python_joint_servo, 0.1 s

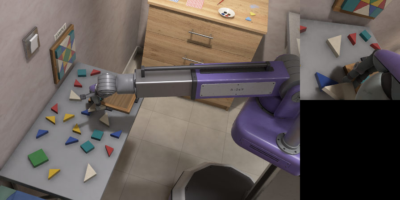R joints -34 82 177 -32 -72 78, 678 319 56, -6 6 -100, 80 -59 -8, 27, tips 15 26 121, 24 67 123, 6 69 122, -8 28 65, -17 31 57. Torso joints 699. Base. Camera 115 1016 1071, 29 -62 -73, -84 -53 12
arm.servo_j([-0.586, 1.428, 0.177, -0.553, -1.256, 1.355])
arm.gripper.move(0.027)
arm.move_thumb(0.015, 0.026, 0.121)
arm.move_index(0.024, 0.067, 0.123)
arm.move_middle(0.006, 0.069, 0.122)
arm.move_ring(-0.008, 0.028, 0.065)
arm.move_little(-0.017, 0.031, 0.057)
torso.move(0.699)
base.move(0.000, 0.000, 0.000)

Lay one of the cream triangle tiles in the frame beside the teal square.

arm.servo_j([-0.565, 1.427, 0.171, -0.576, -1.341, 1.488])
arm.gripper.move(0.012)
arm.move_thumb(0.018, 0.046, 0.115)
arm.move_index(0.022, 0.055, 0.120)
arm.move_middle(0.005, 0.060, 0.119)
arm.move_ring(-0.008, 0.029, 0.063)
arm.move_little(-0.016, 0.031, 0.057)
